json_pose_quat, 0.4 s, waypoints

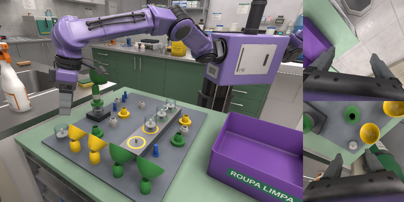R 327 -827 130, 2 -22 -98, 99 12 -1, 60. L 423 17 282, 0 0 -100, 0 100 0, 94. Base. Camera 810 -666 371, -88 19 -44, 20 98 4
{"right": {"position": [0.327, -0.827, 0.130], "rotation": [0.081, 0.658, 0.745, -0.076], "gripper": 0.060}, "left": {"position": [0.423, 0.017, 0.282], "rotation": [0.001, 0.000, 1.000, -0.001], "gripper": 0.094}, "base": [0.000, 0.000, 0.000]}

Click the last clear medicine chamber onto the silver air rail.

{"right": {"position": [0.327, -0.855, 0.036], "rotation": [0.092, 0.660, 0.742, -0.079]}, "left": {"position": [0.423, 0.018, 0.282]}}
